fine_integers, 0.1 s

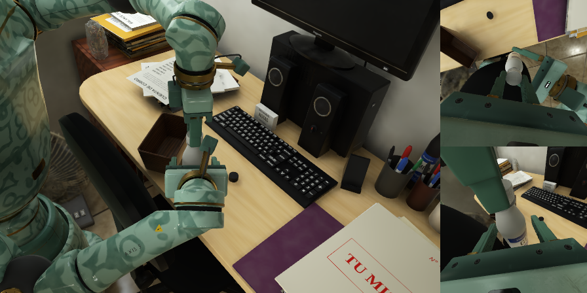R 547 -46 227, -17 89 -43, 98 18 -1, 72. L 546 -51 312, 0 1 -100, 27 -96 -1, 31. Camera 620 -566 769, -3 73 -68, 99 10 6
54718,-4559,22670,-13690,-16323,-8503,7209,54605,-5078,31211,-31060,-4314,19,3069

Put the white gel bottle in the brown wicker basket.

55001,-6109,22909,-13716,-16319,-8502,7709,54577,-5087,31325,-31049,-4360,0,2065
